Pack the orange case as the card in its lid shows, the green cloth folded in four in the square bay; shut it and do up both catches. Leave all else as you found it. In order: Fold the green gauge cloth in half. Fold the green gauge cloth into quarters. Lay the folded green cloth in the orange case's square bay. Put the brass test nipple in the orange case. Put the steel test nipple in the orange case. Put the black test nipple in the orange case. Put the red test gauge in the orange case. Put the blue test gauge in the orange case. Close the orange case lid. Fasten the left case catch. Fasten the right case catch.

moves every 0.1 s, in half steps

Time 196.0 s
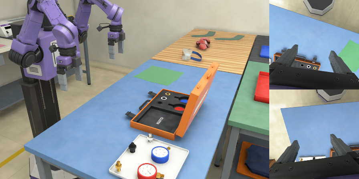C526 R436604475500600500539500592094e392529544 L477600559500600500538500592094e433531628

hold
R500494500 L500494500
R500480500e500482500 L500480500e500482500
R500462500e500464500 L500462500e500464500
R499446502e500448500 L500446500e500448500
R499444502e500444500 L499444502e500444500
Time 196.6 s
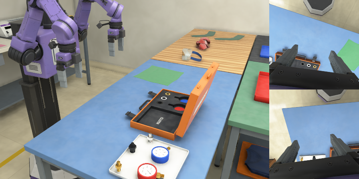C526 R436599475500600500539500592094e392524544 L477595559500600500539500592094e433526629

R499452502e501446498 L499452502e500446500
R500470500e501464498 L500468500
hold
hold
hold
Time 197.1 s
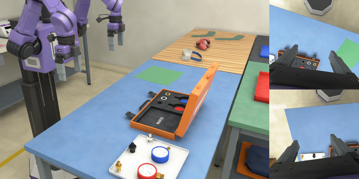C526 R436593475500600500538500592094e392518544 L477589559500600500538500592094e433519628

hold
hold
B502500502
B507500510
B516500522
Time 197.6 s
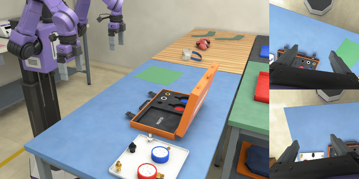C526 R439592475500600500537500593094e394518543 L479588560500600500537500593094e433519629

R507500501 B525501535
L509504502 B534501546
B541502555
R506500502 L505502504 B547503563
R503500503 B552503570
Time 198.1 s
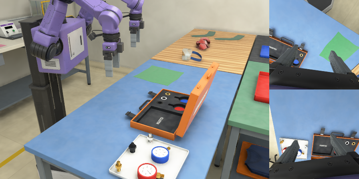C526 R484592486500600500518500598094e422518544 L506588577500600500518500598094e446519635

B555504573
B558504577
R502500504 B559504578
B558504577
B555504575
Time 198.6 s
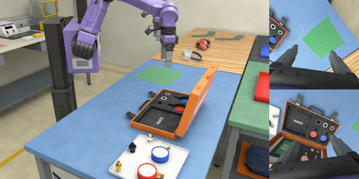C526 R543593517500600500489500599094e466518554 L538589610500600500489500599094e463519648

L497498503 B551504569
B546503561
R496498499 B540502552
B532502542
L495498496 B524501532
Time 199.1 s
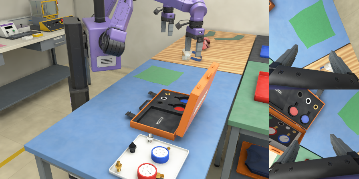C526 R578593548500600500469500595094e497518570 L554589639500600500469500595094e474519662

B515501519
R494496495 L494496495 B507501508
R494498492 L495496493
R495498493
hold
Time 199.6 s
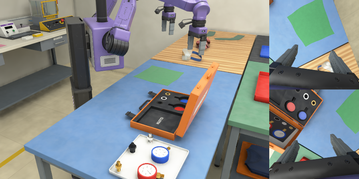C526 R580592551500600500467500595094e502518573 L555588641500600500467500595094e476519664

L502502501
hold
hold
hold
hold
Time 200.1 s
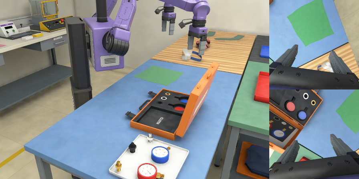C526 R580592551500600500467500594094e502518573 L555589641500600500467500594094e476519664

R491514511500494500460 L508516497500522500460 B500500500
R482530524500488500460 L518532497500546500460
R470548540500482500460e478494504 L529554494500578500460
R462560549500478500481e474488488 L539570492500598500475
R456570560500472500500e473486482 L545580488500614500500
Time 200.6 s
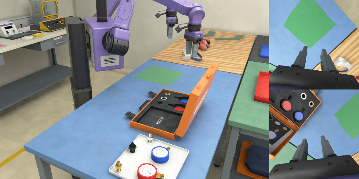C526 R576600557500600500458500591039e499517574 L560597640500600500509500600040e481523667

R452578564500470500500e479486479 L546584487500620500500
R449582567500468500500e485490484 L547586485498622499500
R448584569500468500500e493492481 L547588488498622499500
R445586569500466500500e500494484 L547588488498624499500
R447584570500466500500e505500494 L547588488498624499500
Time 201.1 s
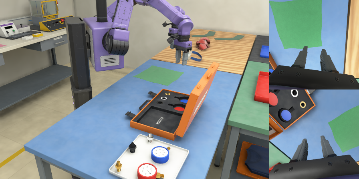C526 R566617571500600499439501579039e496515571 L569614638499600500581501559040e495537672

R445584569502466501500e515502495 L549586487500624497500
R447586570502466501500e522506496 L549588487500624497500
R448586566502468501500 L549588487500624497500
R452586561501470498500 L546588487498622499500
R460584552501474498500 L542590489500614500500
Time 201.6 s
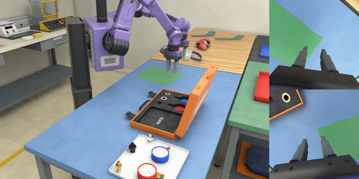C526 R556634584500600499423500564039e501517571 L579632635499600500598501478040e506555673

R466580545501478498500 L535590491500602497500
R477570530502486501500 L527586494500570497500
R484558518 L517574496
R493538508 L508550497501516498500
hold
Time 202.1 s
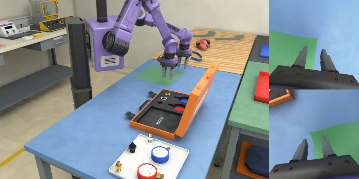C526 R552647589500600500418500557039e508521576 L583646634500600500582500443040e510569670

hold
hold
hold
hold
R505522504500498500500 L502522507500498500500
R511544509 L501544511
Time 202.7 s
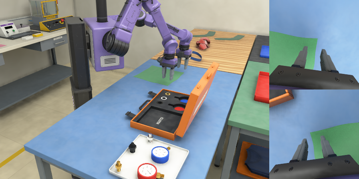C526 R552648589500600500418500557039e509522576 L583647634500600500582500443040e511570669

R512554511 L501556514500496500500
R511552509500498500500 L502554513
R506542505 L502544507
R503534503 L499532502
L499520502
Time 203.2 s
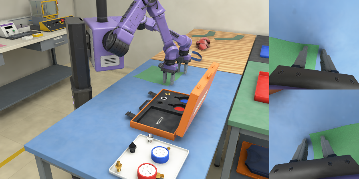C526 R554657591499600500417500556039e517528579 L583657636500600500583500444040e511575669

R500512500
hold
hold
hold
R498508499498500499487 L502508501499500502487
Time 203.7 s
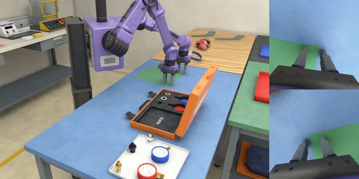C526 R554658591499600500417499556039e518528579 L583658636500600501583500444040e511576669

R498506499498500499474 L502508501499500502474
R503506500
R503506500498500499493 L501508498500500500493
R503506500500500500493 L501508498500500500493
R501506498500500500495 L502508501498500499495
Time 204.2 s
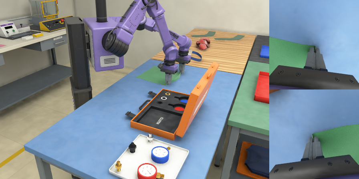C526 R554657591500600500417500556004e517528579 L583658636500600500583500444005e511576669

hold
hold
hold
hold
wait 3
Re517498478
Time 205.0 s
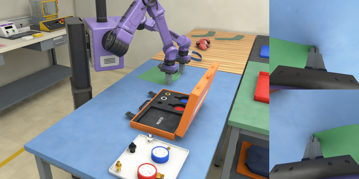C526 R554657591500600500417500556002e517528579 L583657636501600500583499444002e511575670

Re528498458
Re536498444
Re537502439
Re538504438
Re537508437
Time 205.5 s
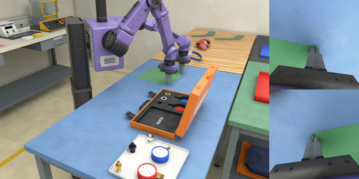C526 R554657591500600500417500556002e523528569 L583657636501600500583499444002e511575670

Re538512432
Re539518428
Re540522424
Re543530418
Re544540411
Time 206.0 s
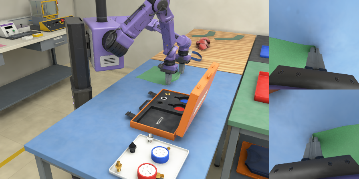C526 R554657591500600500417500556002e531531554 L583657636501600500583499444002e511575670

Re546552402
R501506498e545564396
Re542578394
Re537590394
Re531602397
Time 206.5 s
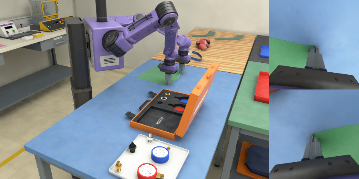C526 R554657591499600500417499556002e539543534 L583657636501600500583499444002e511575670

Re526612406
R500498500e516598421 L497500503
R490476505e503556447 L489478509
R480450511e492510472 L478452516e489454540
R466422521e485472490 L465422522
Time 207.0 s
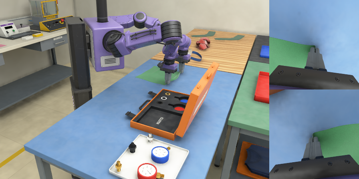C526 R553655592499600500417499556002e541558520 L582655637500600500583500444002e511572672

R451408529497500497500e482452505 L451406529
R439410537497500495500 L439406537498500496500
R428422543492500491500 L428418546495500493500
R416442551489500485500 L416436554491500486500
R409464556485500481500 L408458560486500483500
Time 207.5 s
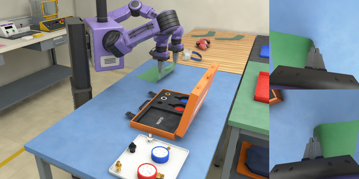C526 R541638599505600497417505556002e538546526 L571639644505600498583495444002e502554688

R406488556483500477500e485430636 L405484560484500478500
R410510552483500474500e482444651 L409508556481500476500
R420532547483500474500 L417528550481502473500e411490605
R426546542483500474500 L427542545481502473500
R436552537486500477500 L435548538484502476500
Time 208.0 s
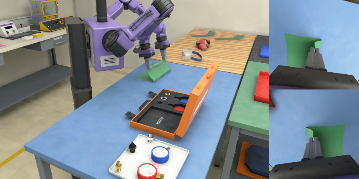C526 R524640610522596485420527554002e534535556 L554640655521597486580474446002e485547710

R444554531487498481500 L445552532486500480500
R455556524490498484500 L454554526489500482500
R462556520492500488500e473528601 L463554521491500486500
R470554516494500489500e485538585 L470552519492500488500
R475546513494500492500 L476546516494500489500
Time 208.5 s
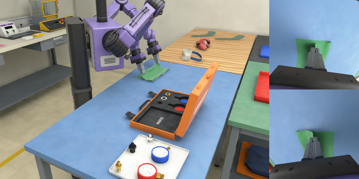C526 R515650616533592478424540552002e527538581 L545650661532592478576461448002e477550719

R484532510
L492516506
R497506500
hold
hold
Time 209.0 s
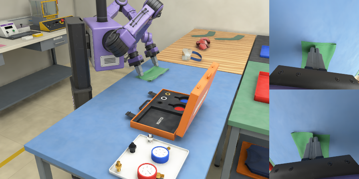C526 R513654617536590476425543551002e526541586 L542654662535591476575458449002e476552720

R499500502500500500520 L500498503500500500520
R496498502 L496496505e492504506
R493494505 L493492505e486502509
R492488506 L490486505
R489476509 L489476506
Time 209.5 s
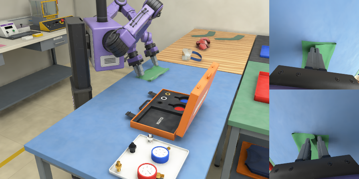C526 R512654617536590476425543551022e525540586 L542653663535591476575457449004e474552721

R491464508500498503518 L486466507500498500536
R496462505502490504500 L484462497497490503500
R504466498502478507500e525490453 L480466483495478506500
R515480489504456514500 L472478459492460512500
R523490486506438521500 L462490440487442518500e527456454
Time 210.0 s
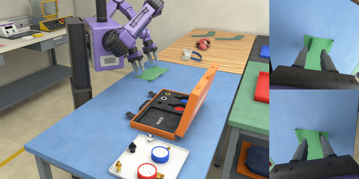C526 R512647618535592481419539543040e528538580 L538647661535591477581458458040e471547721

R527498481506426527500 L452498427484430521500e537454442
R528502480508420528500 L448500423483424522500e541458438
R528502480508416528500 L444502422483422522500e544460432
R527502478509416526500 L444500422483420522500e543464429
R527502478509416526500 L442502420480418523500
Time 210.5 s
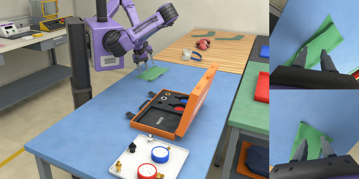C526 R517647614521598501402521494040e543547554 L528647646531594484595470508040e478539708

R525502477509416526500 L443502419480418523500
R524502476509416526500 L442502417480420523500
R524500476509416526500e502574382 L442502417482420524500
R524500476509416526500e496570398 L442502420482422524500
R524500476507420525500e493564417 L447502424483426522500
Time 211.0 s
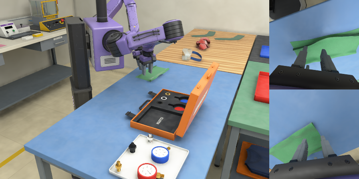C526 R522647609497599513419505442040e546561528 L516647630524596488579488560040e485533691

R520500477507432522500 L456502438484438518500
R514500483504448517500 L465500451488452514500
R508498491504468511500 L478500470492470509500
hold
R501500498 L495500496
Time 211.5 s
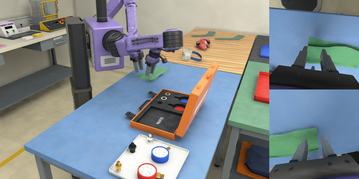C526 R525647606481597513443500418040e544568520 L510647621519597488556500583040e487530681

R500500500500498500500
R500500500
R500500500
R501510498 L502512501
R504530498 L503530503500502500500e519516487
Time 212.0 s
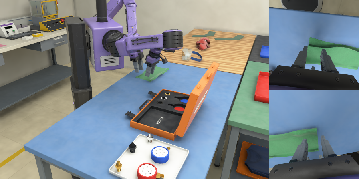C526 R525648606481597513444500417040e544568520 L510648621519597487556500583040e487530681

R505546497500502500500 L506544502e528522480
R505548497 L506546502
R505542497 L506540502500502500500
R501534498 L502534501
R500526500 L499526502
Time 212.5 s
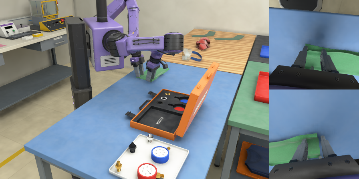C526 R526656605481597513443500418040e546572521 L511656621518598487557500582040e492534678

hold
hold
hold
hold
R501506498499500502487 L502506501500500500490
R501506498499500502474 L502504501500500500490
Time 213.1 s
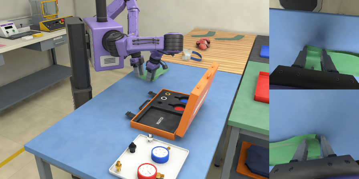C526 R526657606482597513443501418029e546572521 L511657621519597487557500582039e493535677

R498504499 L502504501500500500490
R498504499499500502493 L503504500500500500490
R498506499499500502493 L501504498500500500490
R501506498 L500504500500500500490
L499504502500500500490
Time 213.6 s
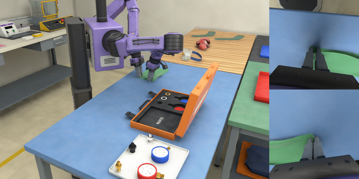C526 R526657606482597513443500418007e546572521 L511657621519597487557500582011e493535676

L499504502500500500494
L499504502500500500495
hold
hold
hold
hold
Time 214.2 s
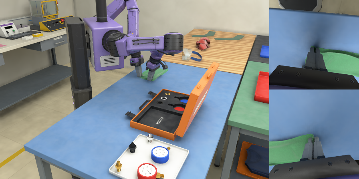C526 R526657606482597513443500418007e546572521 L511657621519597487557500582004e493535676

hold
R508482509 L506484508
R514458520e501484514 L513460519
R525428535500500500495e501470517 L520432528
R529412546e502462528 L524414537
R537408558496500502500e507458546 L530410545497500503500
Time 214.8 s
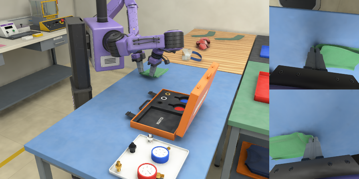C526 R529648610482597513443500418002e546568523 L513648625519597487557500582004e487531685

R545416571493500505500e512460569 L539416555495500506500
R555436586489500506500 L549434569489500509500
R563456595486500509500 L555454583485500511500
R562482596484500512500 L555480586481500513500
R560502592481500513500 L552504583480500514500e474584600
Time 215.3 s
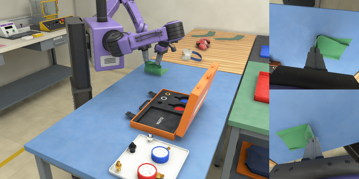C526 R540636626477597505443491418002e549562541 L523635638514597480557509582004e476537709

R554524584480500514500 L549528575478500516500
R553538576480500514500 L547544568478500516500
R546550566481500513500 L539552558480500514500
R538554557482500511500 L533554550482500511500
R531558546488500508500e485558590 L525556541486500509500
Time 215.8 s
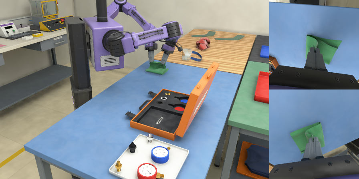C526 R550642641467594492445473421002e549569567 L532643651503594466555527579004e475554722

R527558539489500506500e481562576 L521554534489500506500
R523558531490500505500 L516552527492500506500
R519552524492500503500 L516548522493500505500
R512538516 L509534514
hold
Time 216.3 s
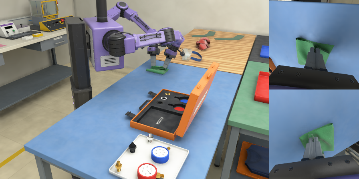C526 R555653648462592485447466422002e545580581 L536653657499592460554534577004e477563724

hold
hold
hold
hold
hold
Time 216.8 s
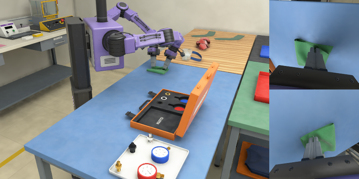C526 R555653648463592485447466422002e544580581 L536654657499592460554534577004e477563724

L500500500
hold
hold
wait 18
R501502498500502500520 L502500501500500500518
R503500503 L503498505
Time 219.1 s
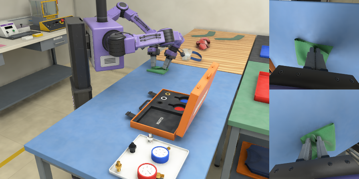C526 R555654648463592486446466423022e544580581 L536654657499592460554534577020e477563724

R506496505 L505492507
R505488510 L506486511
R506476511 L508474512
R506466511500500500526 L505462512
R500470503500498497500 L494450513
